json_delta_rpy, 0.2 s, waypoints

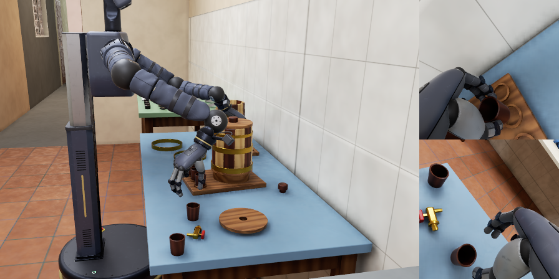R 280 -694 101, 4 5 -100, -95 -32 -6, 56, tips 15 11 124, 24 82 126, 7 82 125, -10 40 66, -21 39 59. L 605 -85 97, -1 1 -100, -100 -2 1, 30, tips 15 -23 124, 24 -68 125, 6 -69 125, -10 -43 56, -22 -42 51. Base. Camera 117 -1744 559, 20 94 -27, 98 -20 2

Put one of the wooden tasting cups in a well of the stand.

{"right": {"position": {"x": 8.8, "y": -4.9, "z": -20.4}, "rotation": {"roll": -3.0, "pitch": 2.3, "yaw": -3.1}, "grip": 0.59, "thumb": {"thumb_x": -0.1, "thumb_y": 0.5, "thumb_z": 0.0}, "index": {"index_x": -0.1, "index_y": -0.6, "index_z": -0.5}, "middle": {"middle_x": -0.1, "middle_y": -0.4, "middle_z": 0.0}, "ring": {"ring_x": 0.0, "ring_y": 0.0, "ring_z": -0.1}, "little": {"little_x": -0.2, "little_y": 0.5, "little_z": -0.3}}, "left": {"position": {"x": 1.7, "y": 1.3, "z": -10.2}, "rotation": {"roll": -0.1, "pitch": -0.3, "yaw": 0.1}, "grip": 0.17, "thumb": {"thumb_x": 1.3, "thumb_y": -20.8, "thumb_z": -5.8}, "index": {"index_x": -2.1, "index_y": 10.4, "index_z": -2.3}, "middle": {"middle_x": -0.1, "middle_y": 10.6, "middle_z": -3.5}, "ring": {"ring_x": -0.1, "ring_y": -0.3, "ring_z": -0.1}, "little": {"little_x": 0.8, "little_y": 0.9, "little_z": 0.4}}}
